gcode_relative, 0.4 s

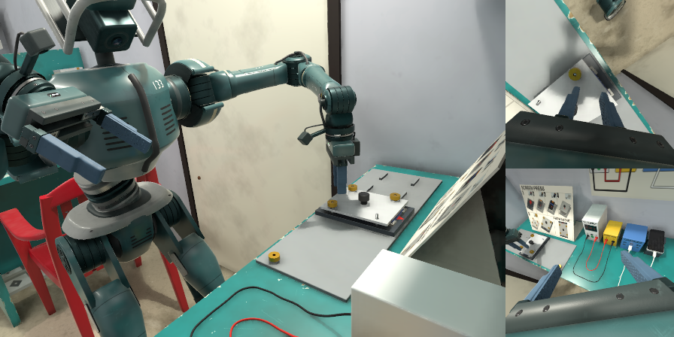R 395 -195 1112, 70 40 -59, 52 -85 4, 110. L 434 315 877, 0 0 -100, -62 78 0, 37. Base. Camera 810 -392 1234, -64 68 -35, 75 65 -10

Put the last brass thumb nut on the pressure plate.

T2 G91 G1 X-3.6 Y-92.9 Z-1.8 A0.0 B0.2 C27.9 S37.3
